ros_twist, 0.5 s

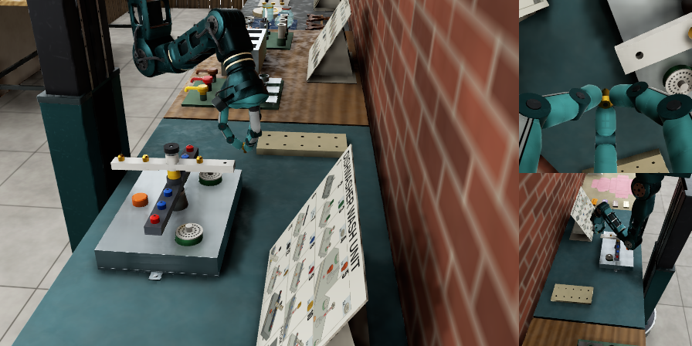R 337 -187 1010, 0 1 -100, -64 77 0, 9, tips 0 -13 152, 11 6 152, -11 6 152. Base. Camera 545 -1183 1504, -15 86 -49, 99 17 0

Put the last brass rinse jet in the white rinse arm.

twist: {linear: {x: -0.072, y: -0.025, z: -0.008}, angular: {x: -0.01, y: 0.00, z: -0.17}}
gripper: {position: 0.000}
thumb: {thumb_x: 0.000, thumb_y: -0.007, thumb_z: 0.004}
index: {index_x: 0.009, index_y: 0.003, index_z: 0.005}
middle: {middle_x: -0.009, middle_y: 0.005, middle_z: 0.005}
cmd_vel: {linear: {x: 0.000, y: 0.000}, angular: {z: 0.000}}
